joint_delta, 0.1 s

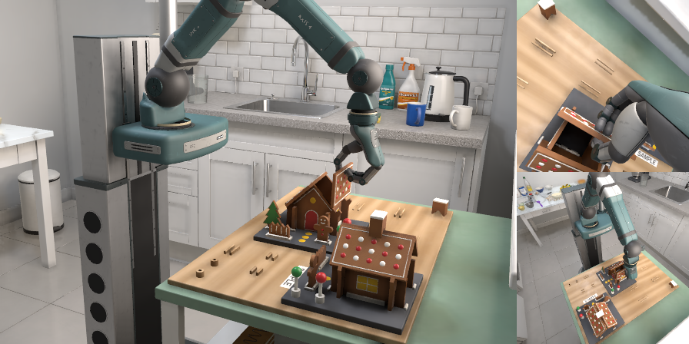R joints 1 35 95 48 6, 555 12 148, -57 8 -82, 81 -10 -58, 2, tips 9 19 117, 20 35 106, 6 37 104. Torso joints 685. Base. Camera 886 -1111 489, -43 86 -28, 89 45 2

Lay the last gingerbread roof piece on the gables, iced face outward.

R501483543433484498t500503499i500499499m500499499 B500500500
